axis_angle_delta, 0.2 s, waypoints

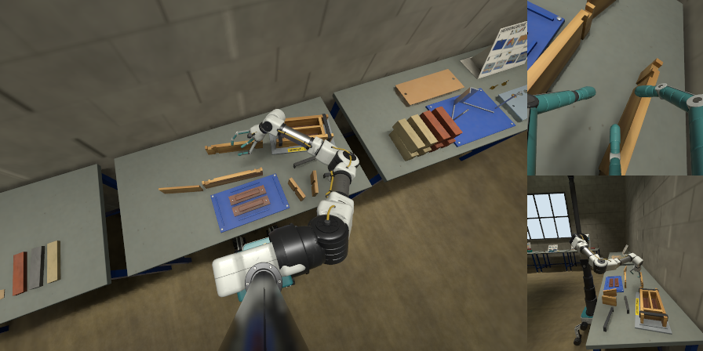R 608 -45 121, 6 69 -72, 100 -8 0, 62, tips 0 -37 199, 33 19 199, -33 19 200. Base. Camera 30 -24 1155, 35 -10 -93, -28 -96 0

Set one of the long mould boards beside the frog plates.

position: 5.8 -0.7 0.2; rotation: 0.96 -0.10 -0.26 11.6; gripper: 6.2; index: 0.0 0.0 0.0; middle: 0.0 0.0 0.1
base: 0.0 0.0 0.0
